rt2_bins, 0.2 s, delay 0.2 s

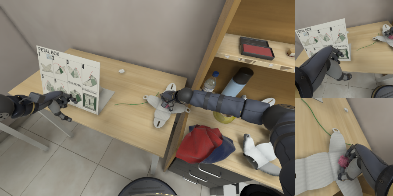R 569 -139 7, 0 0 -100, 91 41 0, 29, tips 16 17 107, 16 77 108, 7 45 63, -10 42 56, -22 42 51. L 430 291 204, 0 -34 -94, -100 0 0, 46, tips 15 -5 125, 15 -88 125, 6 -44 74, -10 -40 67, -22 -39 60. Base. Head -3 52. Camera 126 -4 652, 62 -3 -79, -5 -100 0

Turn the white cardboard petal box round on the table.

0 128 128 138 128 127 129 131 128 121 136 128 135 136 128 127 133 128 127 132 128 127 130 128 128 128 128 128 128 135 128 128 128 128 128 128 128 128 128 128 128 128 128 128 128 128 128 128 128 128
